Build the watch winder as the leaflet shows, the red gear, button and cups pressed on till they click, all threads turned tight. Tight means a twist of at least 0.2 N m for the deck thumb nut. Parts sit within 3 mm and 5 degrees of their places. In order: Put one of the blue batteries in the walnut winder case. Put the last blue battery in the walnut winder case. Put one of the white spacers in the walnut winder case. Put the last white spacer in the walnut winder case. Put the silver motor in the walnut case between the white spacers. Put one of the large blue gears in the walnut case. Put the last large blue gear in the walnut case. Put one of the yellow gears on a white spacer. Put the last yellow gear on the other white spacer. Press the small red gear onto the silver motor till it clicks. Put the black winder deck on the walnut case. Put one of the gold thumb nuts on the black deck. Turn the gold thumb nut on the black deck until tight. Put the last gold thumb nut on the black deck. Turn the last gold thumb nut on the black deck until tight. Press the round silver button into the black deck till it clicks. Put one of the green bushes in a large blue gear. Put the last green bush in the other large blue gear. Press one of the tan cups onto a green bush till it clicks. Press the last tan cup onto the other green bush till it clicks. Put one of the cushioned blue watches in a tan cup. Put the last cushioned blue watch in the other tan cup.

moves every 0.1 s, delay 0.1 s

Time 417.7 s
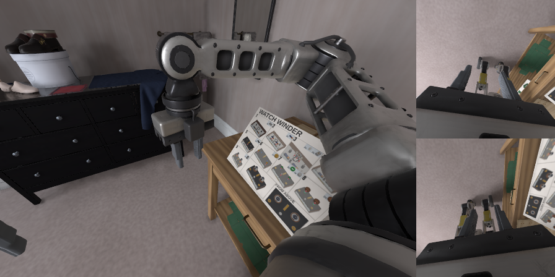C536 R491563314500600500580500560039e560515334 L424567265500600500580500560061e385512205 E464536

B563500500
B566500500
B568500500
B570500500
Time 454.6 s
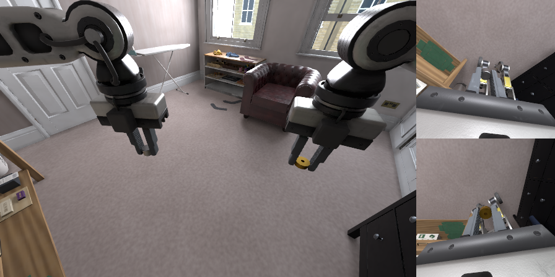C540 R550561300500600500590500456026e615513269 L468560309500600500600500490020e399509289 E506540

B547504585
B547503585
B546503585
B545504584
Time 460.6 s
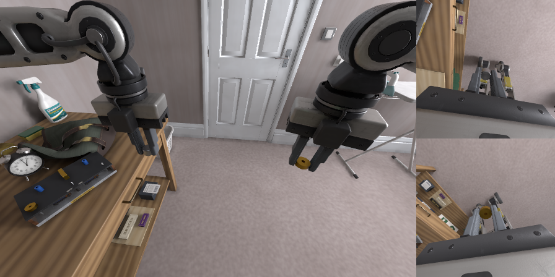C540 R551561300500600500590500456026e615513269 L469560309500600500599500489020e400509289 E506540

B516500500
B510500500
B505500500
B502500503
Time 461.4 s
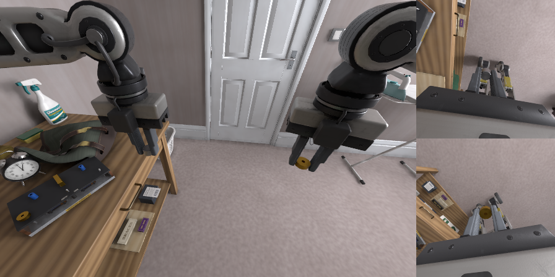C540 R551561300500600500590500456026e615513269 L469560309500600500599500489020e399509289 E506540

L499500500 B510500548
B511501556
R499500501 B512501563
B514501569
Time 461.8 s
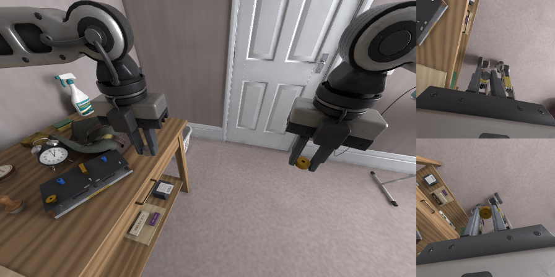C540 R551561300500600500590500456026e615513269 L468560309500600500599500489020e399509289 E506540

L499500500500499500500 B515501574
B515501578
B515501581
B516501582
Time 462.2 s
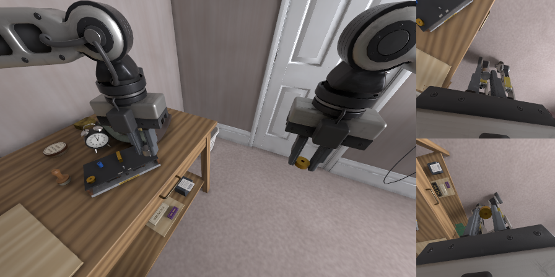C541 R550561300500600500590500456026e615513269 L468560309500600500600500490020e399509288 E506540

B516501581
B516501580
B515501577
B514501574
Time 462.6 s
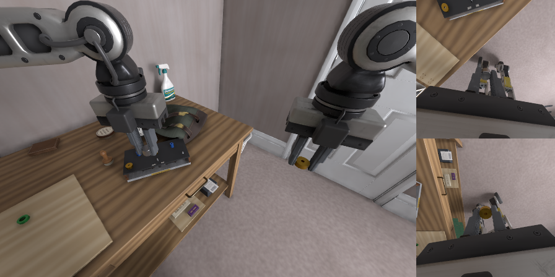C540 R551561300500600500590500456026e615513269 L468560309500600500600500490020e399509288 E506540

B513501569
B512501563
B511501556
B510500549
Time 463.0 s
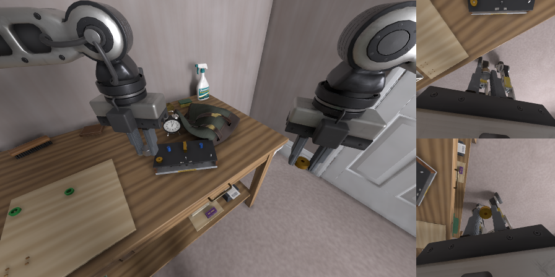C540 R551561300500600500590500456026e615513269 L468560309500600500600500490020e399509288 E506540

L501500500 B508500540
B506500531
B504500521
R501499499 B502500511
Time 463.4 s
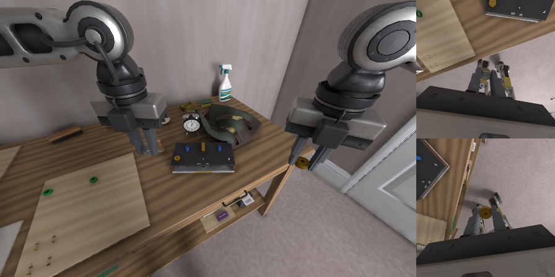C540 R551561300500600500590500456026e615513269 L469560309500600500600500490020e399509289 E506540

L501500500500501500500
R501500499
hold
hold
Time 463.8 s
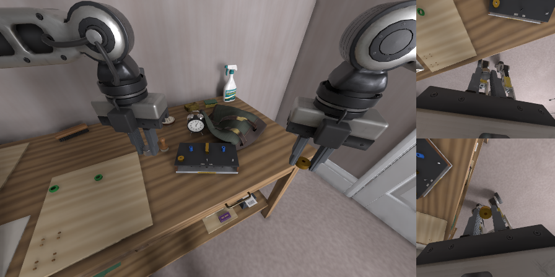C540 R551561300500600500590500456026e615513269 L469560309500600500599500489020e399509289 E506540

hold
B504500500
B516500500
B530500500
B536500500
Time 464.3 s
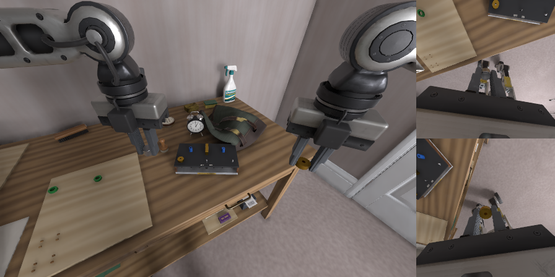C540 R551561300500600500590500456026e615513270 L469560309500600500599500489020e400509290 E506540

B530500500
B516500500
hold
hold
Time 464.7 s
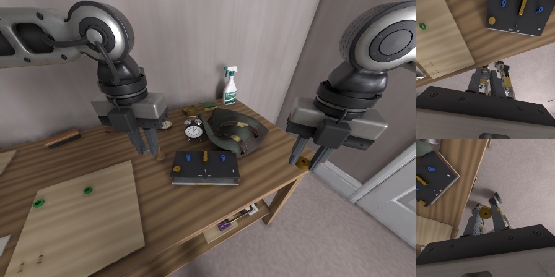C541 R551561300500600499590500456026e615513268 L469561309500600499599500489020e399509288 E506540

hold
hold
hold
hold
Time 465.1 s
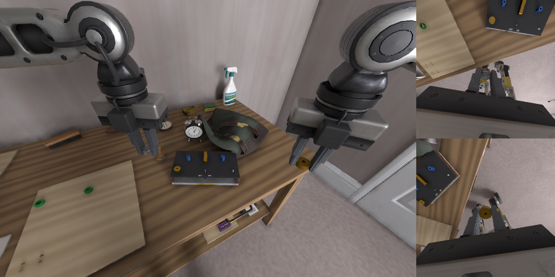C540 R551561300500600500590500456026e615513269 L469560309500600500599500489020e399509289 E506540

R499502502500495500500
R497506506500489500500
R494511510500481500500
R491514514500474500500
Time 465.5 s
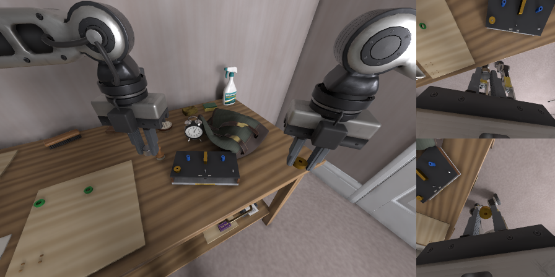C540 R550563302500600500594500467026e615514270 L469560309500600500599500489020e399509289 E506540

R490516516500469500500
R490517517500468500500
R490517516501467500500e490508513
R491517516501467500500e490508512
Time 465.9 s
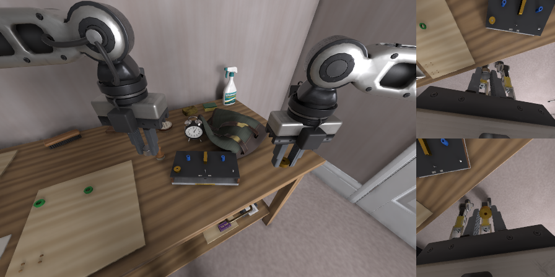C540 R546570309500600500599500511026e611518276 L469560309500600500599500489020e399509289 E506540

R490517517500467500500e490508512
R490517517500467500500
R490517517500467500500
R490517516500468500500
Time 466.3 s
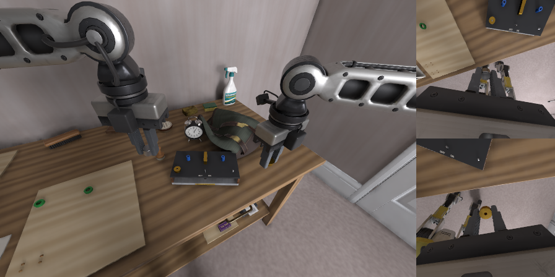C540 R542577316500600500582500557026e606522282 L469561309500600500599500489020e399509289 E506540

R490517517501467500500
R490517517501467501500
R491517516500467500500e488507509
R491517516500467500500e487506509
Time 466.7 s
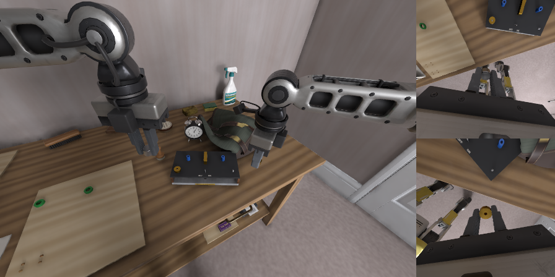C540 R537585323500600500546500589026e601527286 L469561309500600500599500489020e399509289 E506540

R490516517500467500500
R490517517500467500500
R490517516501467500500
R490517516501467500500
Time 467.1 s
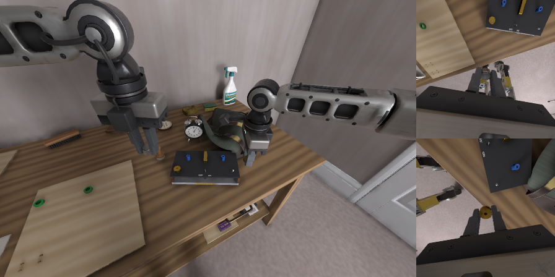C540 R533592330500600500498500600026e594530291 L469560309500600500599500489020e399509289 E506540

R491516516500467500500
R492516515500467500500e485505507
R492516513500467500500
R493516511501469501500
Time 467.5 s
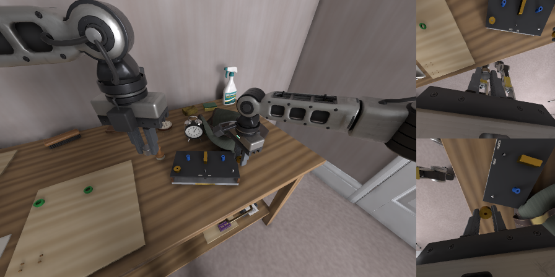C540 R529599337500600500451500587026e587534294 L469560309500600500599500489020e399509289 E506540

R494525510500479500500
R494533510500490500500
R496528506
R499517502
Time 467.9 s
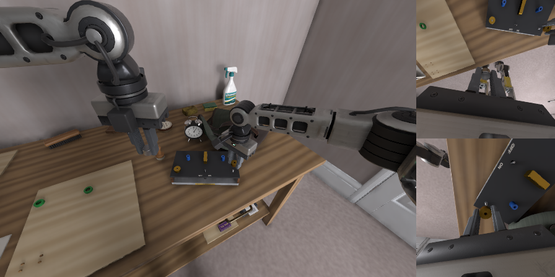C540 R527611341500600499430501572026e581540296 L469560309500600500599500489020e400509289 E506540

R500508500
R500505500
R500503500
hold
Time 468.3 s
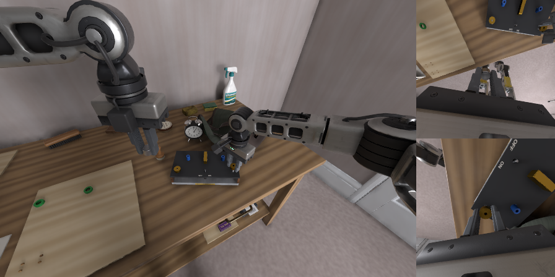C540 R526614341500600500430500572026e580543296 L469560309500600500599500489020e399509289 E506540

hold
R500500500
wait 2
R501502500
R501504499
R501506499
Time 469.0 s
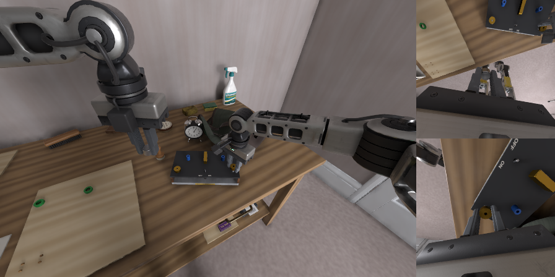C540 R527615341500600500430500572026e580544296 L469560309500600500599500489020e399509289 E506540

R500506500
R500506500
R500505500
R500503500
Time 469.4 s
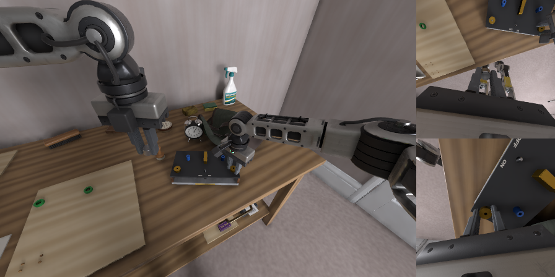C540 R527618341500600500430500572026e580545296 L469560309500600500599500489020e399509289 E506540

R500501500
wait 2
R500501500
R500502500500504500500
R500502500500524500500e501499499
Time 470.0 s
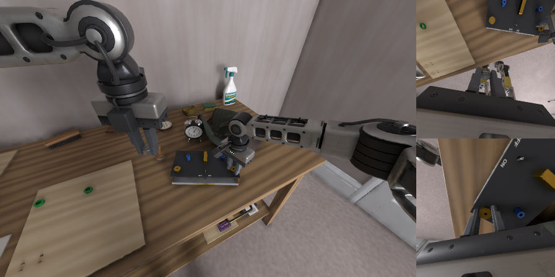C540 R527618341500600500431500572026e580546296 L469560309500600500599500489020e399509289 E506540

R500502500500545500500
R500502500500556500500
R500502500500559500500e501502499
R500502500500560500500
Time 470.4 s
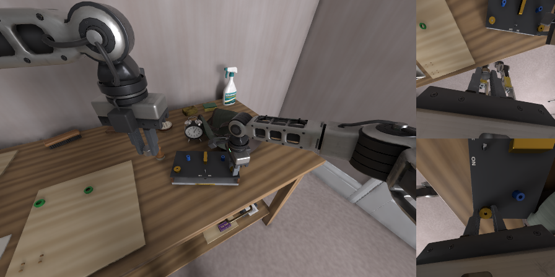C540 R527619341500600500489500599026e580546296 L469561309500600500599500489020e399509289 E506540

R500502500500559500500
R500502500500559500500e499503500
R500502500500559500500
R500502500500560500500e500501500
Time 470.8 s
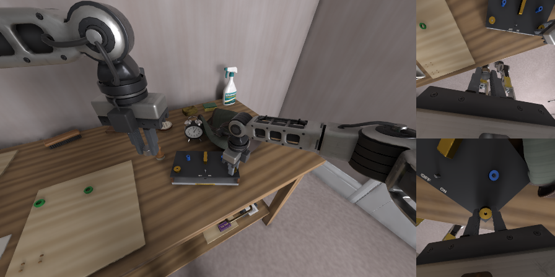C540 R527619341500600500568500573026e580547296 L469560309500600500599500489020e399509289 E506540

R500502499500560500500
R500502499500559500500
R500502499500559500500e499503500
R500502499500559500500
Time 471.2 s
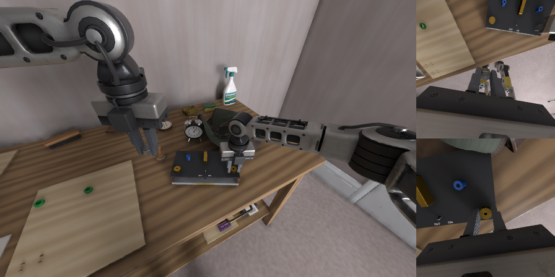C540 R527619341500600500600500495026e580548295 L469560309500600500599500489020e399509289 E506540

R500502499500559500500
R500502499500559500500e500505499
R500502499500559500500
R500502500500559500500e500503499
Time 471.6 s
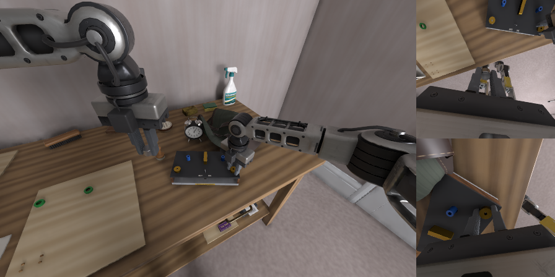C540 R527619341500600500561500421026e580549295 L469561309500600500599500489020e399509289 E506540

R500502500500560500500
R500502500500560500500
R500502500500555501500e501504499
R500502500500535500500
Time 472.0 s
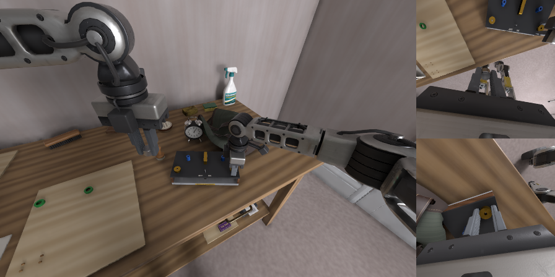C540 R527619341500600500479500402026e580551295 L469561309500600500599500489020e399509289 E506540

hold
R500502500500503500500
hold
hold
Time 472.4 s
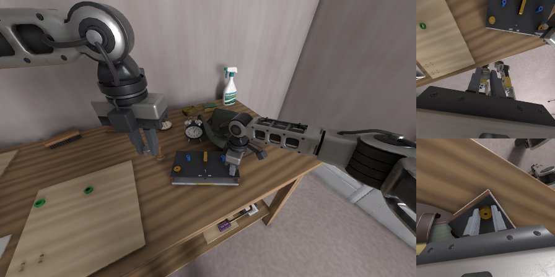C540 R527619341500600500459500409026e580551295 L469560309500600500599500489020e399509289 E506540

R500502500500500500510
R500502500500500500508
hold
hold
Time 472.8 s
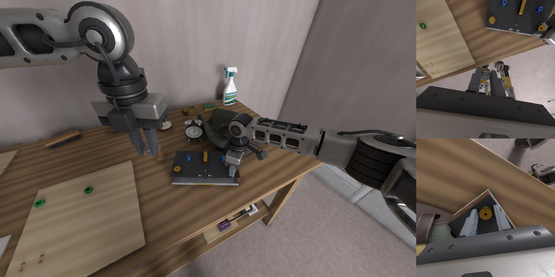C540 R527619341500600500459500409036e580551294 L469561309500600500599500489020e399509289 E506540

R500500500500496500500
R500500500500475500500
R500500500500452500500
R500499500500442500500e500493502
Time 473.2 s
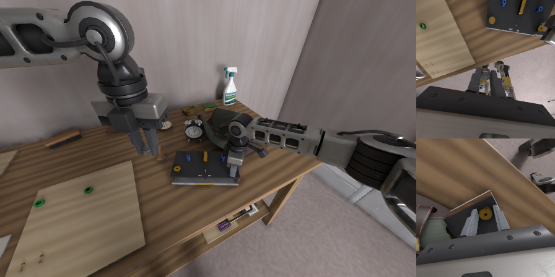C540 R527619341500600500483500402034e580551294 L469560309500600500599500489020e399509289 E506540

R500500500500440500500
R499500500500439500500
R500500500500439500500
R500500500500439500500e500495501
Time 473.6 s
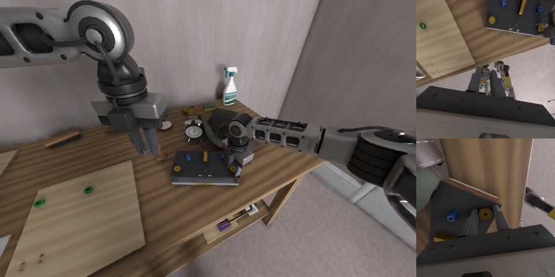C540 R527619341500600500566500425034e580549295 L469560309500600500599500489020e399509289 E506540

R500500500500440500500
R500500500500440500500
R500500500500439500500
R500500500500439500500e500494501
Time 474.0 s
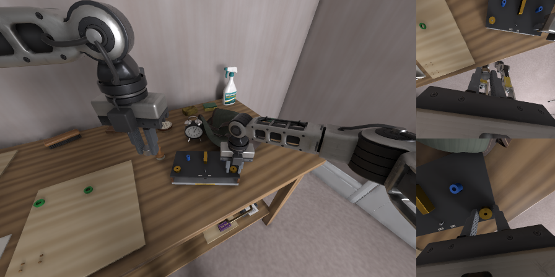C540 R527619341500600500600500504034e580548295 L469560309500600500599500489020e399509289 E506540

R500500500500439500500
R500499500500440500500
R500500500500440500500
R500500500500439500500e499497501
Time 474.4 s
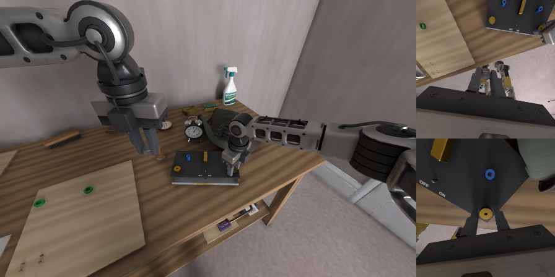C540 R527619341500600500559500581034e580547295 L469560309500600500599500489020e399509289 E506540

R500500500500439500500
R500500500500440500500
R500500500500440500500e500497500
R500500500500439500500
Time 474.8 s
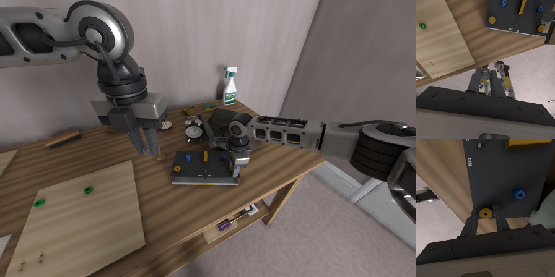C540 R527619341500600500474500597034e580546296 L469560309500600500599500489020e399509289 E506540

R500500501501439500500
R500500500501439500500e501498500
R500500500500440500500
R500500500500440500500
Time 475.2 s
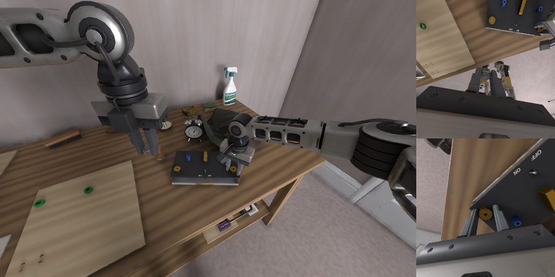C540 R527619341500600500408500539034e580545296 L469560309500600500599500489020e399509289 E506540

R500500500500443500500e499497501
R501500500500464500500
R500499500500487500466
hold
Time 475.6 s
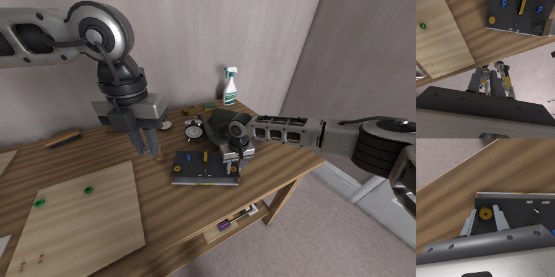C540 R527619341500600500403500476034e580544296 L469560309500600500599500489020e399509289 E506540

hold
hold
R500499500500504500500
R500499500500525500500
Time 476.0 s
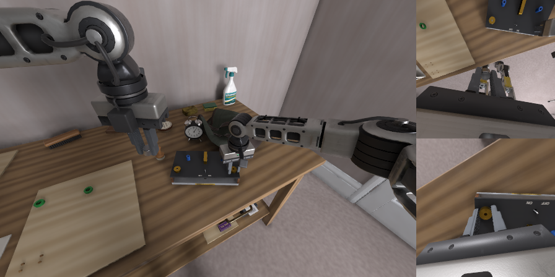C540 R527619341500600500403500476026e580544296 L469560309500600500599500489020e399509289 E506540

R500499500500547500500
R500499500500558500500e500500500
R500499500500561500500
R500499500500561500500
